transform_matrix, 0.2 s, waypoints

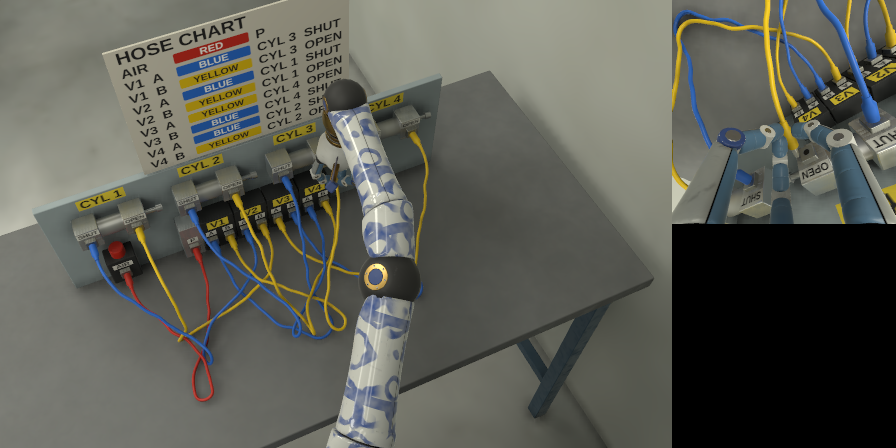R 418 -520 197, 11 -7 -99, 99 -12 12, 6, tips 0 -9 144, 11 11 145, -8 -2 141. Base. Camera -108 249 1387, 32 -47 -82, -83 -56 -1
matrix: 0.124 0.986 0.110 0.418 0.991 -0.117 -0.066 -0.520 -0.052 0.118 -0.992 0.197; gripper: 0.006; thumb: 0.000 -0.009 0.144; index: 0.011 0.011 0.145; middle: -0.008 -0.002 0.141
base: 0.000 0.000 0.000

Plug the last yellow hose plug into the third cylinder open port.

matrix: -0.077 0.991 0.108 0.421 0.995 0.084 -0.062 -0.522 -0.070 0.102 -0.992 0.190; gripper: 0.010; thumb: 0.001 0.008 0.133; index: -0.012 -0.010 0.126; middle: 0.014 -0.006 0.126
base: 0.000 0.000 0.001
